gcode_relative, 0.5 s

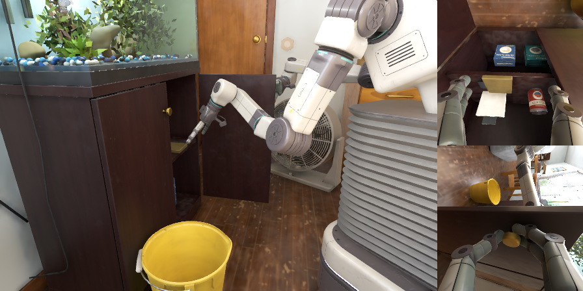R 716 47 649, -34 89 -30, -11 28 95, 15, tips 0 -18 144, 12 11 142, -12 17 147. L 723 435 512, 41 37 -83, -67 74 -1, 126, tips 0 75 146, 12 -74 147, -12 -74 147. Camera -270 887 852, 82 -46 -34, -50 -87 -1

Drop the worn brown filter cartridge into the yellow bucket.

T1 G91 G1 X22.5 Y-18.2 Z0.1 A0.0 B0.0 C0.3 S0.3
T1 M100 (index) 0.0 2.7 1.8
T1 M100 (middle) 0.0 -2.5 -1.5
T2 G91 G1 X75.1 Y9.7 Z-13.5 A-3.1 B1.1 C5.0 S126.1
